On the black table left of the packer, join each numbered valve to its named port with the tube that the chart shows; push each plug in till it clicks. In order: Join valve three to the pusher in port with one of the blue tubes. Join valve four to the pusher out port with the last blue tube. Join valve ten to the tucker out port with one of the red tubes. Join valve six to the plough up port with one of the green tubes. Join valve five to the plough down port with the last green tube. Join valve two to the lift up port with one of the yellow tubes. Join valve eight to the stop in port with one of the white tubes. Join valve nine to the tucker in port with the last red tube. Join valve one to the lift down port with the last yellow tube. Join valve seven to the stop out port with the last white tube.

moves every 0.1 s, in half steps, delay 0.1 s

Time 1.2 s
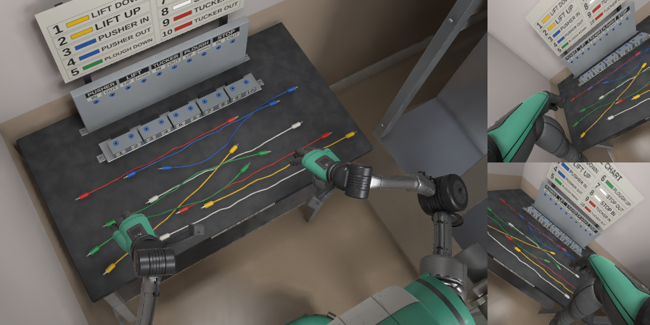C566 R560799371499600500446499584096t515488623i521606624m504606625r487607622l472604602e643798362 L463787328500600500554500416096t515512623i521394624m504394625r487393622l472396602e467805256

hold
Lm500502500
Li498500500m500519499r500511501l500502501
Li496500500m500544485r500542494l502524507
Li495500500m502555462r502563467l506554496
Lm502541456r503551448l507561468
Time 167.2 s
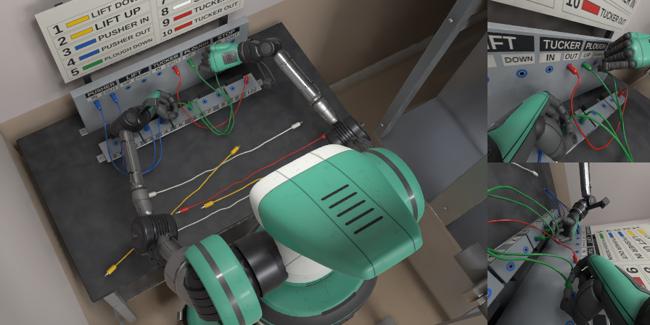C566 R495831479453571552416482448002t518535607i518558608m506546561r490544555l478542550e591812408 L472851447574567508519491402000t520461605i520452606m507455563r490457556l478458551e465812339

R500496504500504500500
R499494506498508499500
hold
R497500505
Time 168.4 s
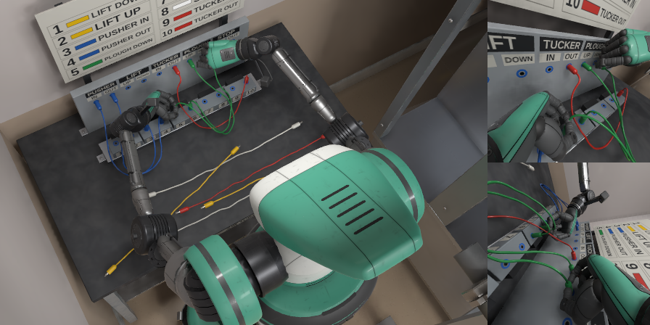C566 R493830482455572552415482451003t518534606i518558608m506546562r490544556l477542551e589811409 L472851447574567508519491402000t520461605i520452606m507455563r490457556l478458551e465812339

Rt503521487i505480485
R500500504t503523485i505478483
hold
hold
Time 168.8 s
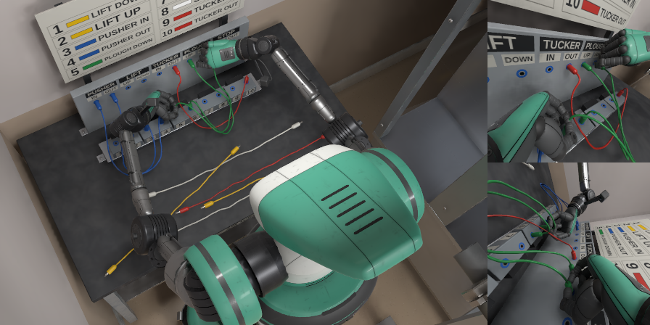C566 R493830482455572553415482451002t518534606i519558608m506546562r490544556l477542551e588811409 L472851447574567508519491402000t520461605i520452606m507455563r490457556l478458551e465812339

R499500506
R498500508t502518490i504483488
Rt500506497i501493497
Rt500499500i500501500
R500502504t500498500
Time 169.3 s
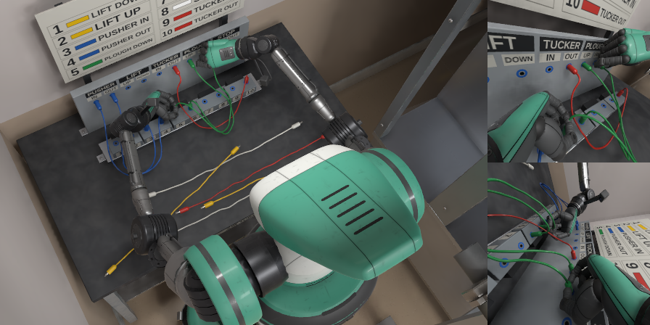C566 R493830482454572552415482451002t518534607i518558608m506546562r490544556l477542551e588810409 L472851447574567508519491402000t520461605i520452606m507455563r490457556l478458551e465812339

R502504501t500497500i500502500
R501504498t500497501i500503500
R502502497t500498500
R505502491t499500500i500502500m500499503r500499502l500499501
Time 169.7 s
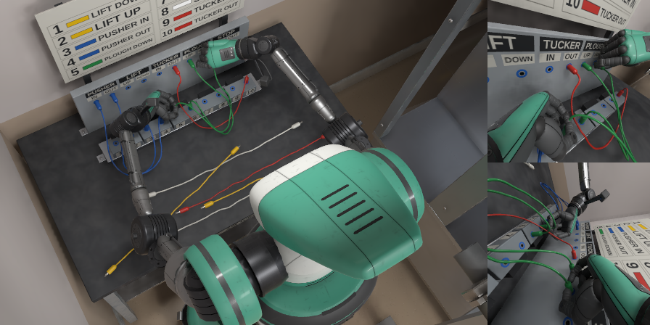C566 R493831482455572553415482451007t518531607i519560608m506546562r490544556l477542551e588811409 L472851447574567508519491402000t520461605i520452606m507455563r490457556l478458551e465812339

R509502484m500498507r500498506l501498504
R509502484i499501500m500498507r500499504l501499503
R507500488m500499507r500497504l501498505
R504502493m500500505r500499504l500500503
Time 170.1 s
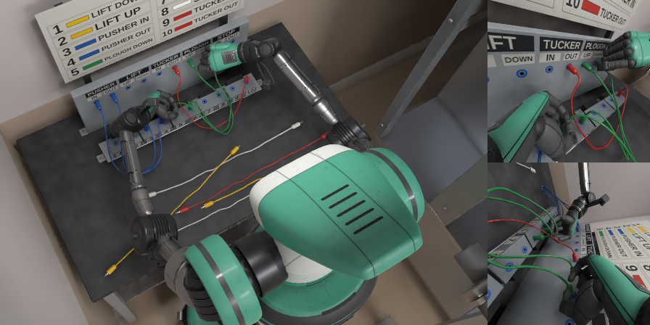C566 R495831479455572553415482451007t518531607i518562608m506544568r490542560l478541554e591813407 L472851447574567508519491402000t520461605i520452606m507455563r490457556l478458551e465812339

Rm500500502r500499504l500500503
Rm500500502r500500502l501500502
Rm500500502r500500502l501500501
Rl501500501
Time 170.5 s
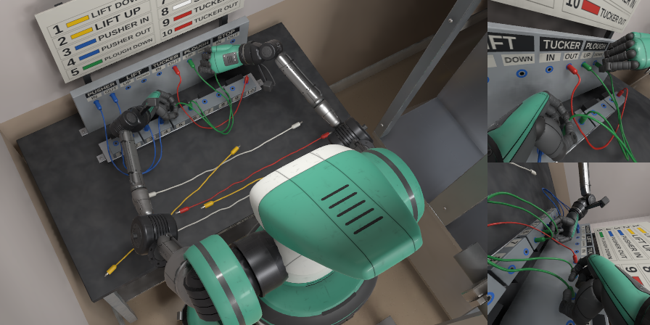C566 R496831478455572553415482451007t517531607i518563608m506543574r490540565l479540558e592813407 L472851447574567508519491402000t520461605i520452606m507455563r490457556l478458551e465812339

R500500500l500499501
R500498500t500503500i500497500
R500500500501498498500t500505500i501495500l500499501
R497500501i501495500
R497500501500500500500i501494500
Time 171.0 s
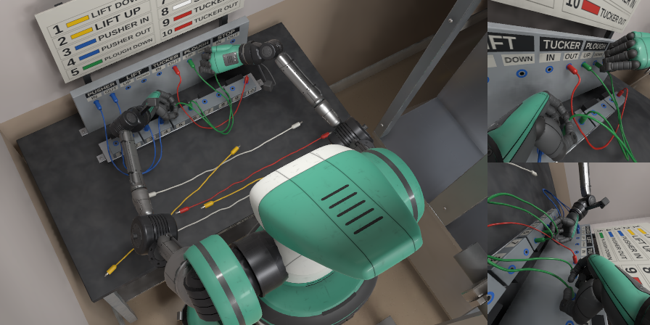C566 R496831478455572553415482451002t517535607i518559608m506543574r490540566l478539559e593813407 L472851447574567508519491402000t520461605i520452606m507455563r490457556l478458551e465812339

Ri500495500
Rt500501500i500495500
Rt500502500i501495499
Rt500503500i501495499
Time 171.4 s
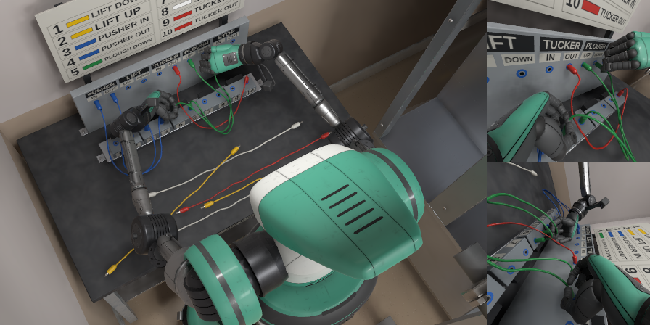C566 R496831478455572553415482451000t518537607i519553608m506543574r490540566l478539560e593813407 L472851447574567508519491402000t520461605i520452606m507455563r490457556l478458551e465812339

Rt500504499i501495498
Rt500505499i501495498
R498500503t500501499i500498499
R496500507t501510494i502490493m500500499r500500499l501500499
R495500509t502518487i503483486m500500497r500500497l501500497
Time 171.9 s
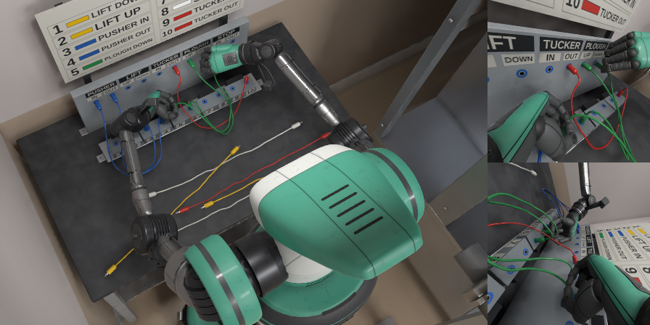C566 R495831478455572553415482451000t518538607i519552608m506543574r490540566l479539559e592813407 L472851447574567508519491402000t520461605i520452606m507455563r490457556l478458551e465812339

R493500512t503524482i505478481
R491500516t503523483m500500497r500500497l501500497
R492500518t503523484i505479483m500500497r500500497l501501497
R490500522m500500497
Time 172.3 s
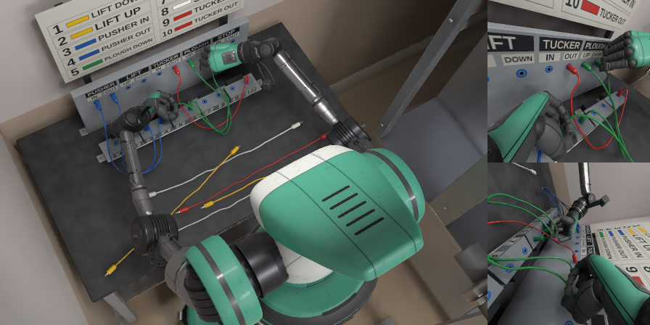C566 R495831479455572552415482451000t518539605i520551607m506543571r490540562l479539556e591812408 L473851447574567508519491402000t520461606i520452606m507455563r490457556l478458551e465812339

R488502521m500500497r500500497l500500498
R489500519m500500497r500501497l500500498
R490500522m500500497l500500498
Rm500500497r500501498l500501498
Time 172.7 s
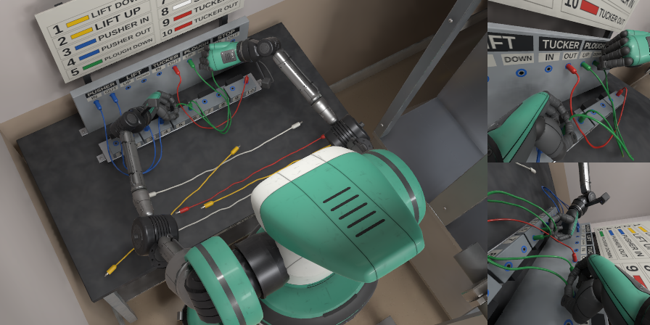C566 R494831480455572552415482451000t518539605i519551607m507543566r490541558l479540553e589811408 L473851446574567508519491402000t520461606i520451606m507455563r490457556l478458551e465812339

Rm500500497r500501498
Rm500501498l500501499
Rr500501499l500501499
Rm500501499
Rr499501499
Rl500501500
R489500523
hold
Rr500501500
hold
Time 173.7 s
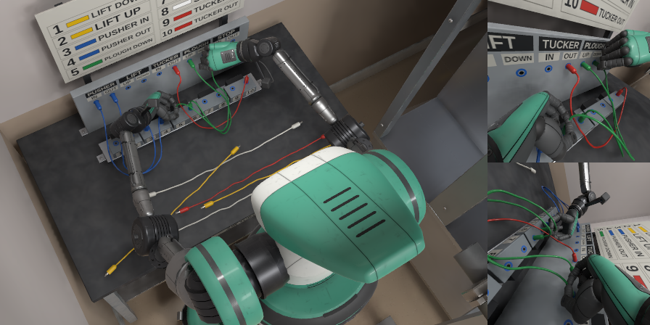C566 R494831480455572552415482451000t519539605i520551607m507545563r490543556l478542551e589811408 L473851446574567508519491402000t520461606i520452606m507455563r490457556l478458551e465812339

hold
R494500510t502520487i504482486m500500501l500499501 L498504503t501479486i504517486m500500501r500500501l500500501
R500500500t501509495i502493494m500498503r500500503l501498503 L499498502t500490493i502505494m500502503r500501504
R501498498t500496500i499508500m500500506r501496506l501498506 L499496502t499504499i499490500m500501506r500502509l501502504
R504496498t499491502i498513500m500499507r501496507l501498507 L498492499t498510502i498485502m500501510r500501506l501503507
